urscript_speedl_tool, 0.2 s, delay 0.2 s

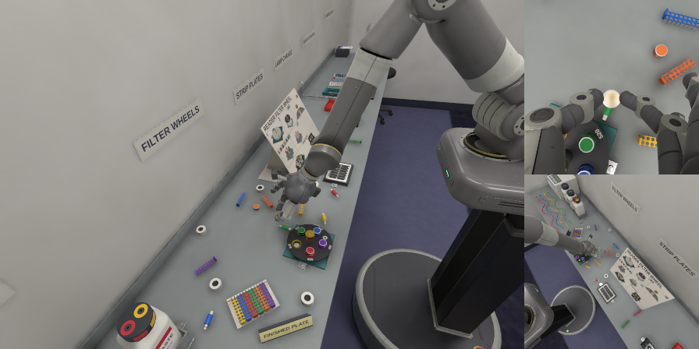R 1 655 611, -50 86 4, 11 1 99, 19, tips 0 -23 176, 30 97 176, 0 20 178, -30 95 176. Camera 744, -6 62 78, 100 9 0

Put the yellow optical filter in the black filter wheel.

speedl(in_tool([-0.077, -0.143, -0.016, 0.34, -0.02, -0.59]), a=5)
rq_move(248)
set_thumb([0.000, 0.000, 0.000])
set_index([0.000, 0.000, 0.000])
set_middle([0.000, 0.000, 0.000])
set_ring([0.000, 0.000, 0.000])
